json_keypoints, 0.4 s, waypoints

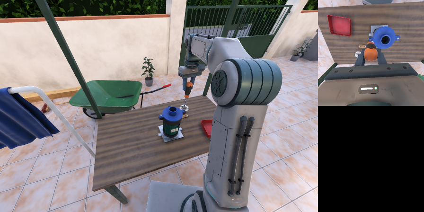R 572 64 390, -5 -2 -100, -45 89 0, 32. Base. Head 7 42. Camera 7 160 750, 73 9 -67, 12 -99 0
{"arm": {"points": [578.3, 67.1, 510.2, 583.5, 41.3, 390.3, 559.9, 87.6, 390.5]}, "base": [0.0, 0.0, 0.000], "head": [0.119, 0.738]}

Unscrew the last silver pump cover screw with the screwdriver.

{"arm": {"points": [577.5, 55.1, 510.4, 562.1, 42.3, 390.3, 582.5, 79.3, 391.1]}, "head": [0.116, 0.738]}
